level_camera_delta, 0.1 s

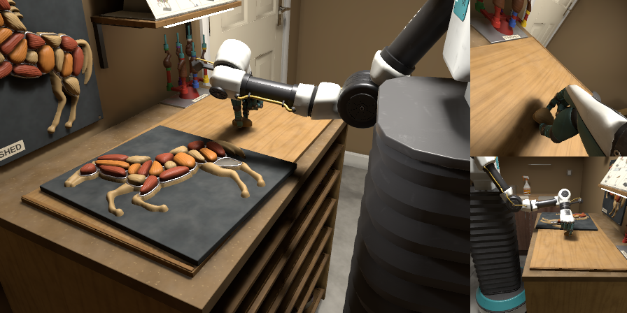R 15 426 1006, 0 100 0, 37 0 93, 16, tips 15 26 124, 15 69 125, 6 44 68, -10 40 60, -21 40 54. Base. Camera 471, -1 47 88, 100 1 0

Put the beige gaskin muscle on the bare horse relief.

R500474500500500500485t501513497i501489497m500500497r500500499l500500499 B500500500
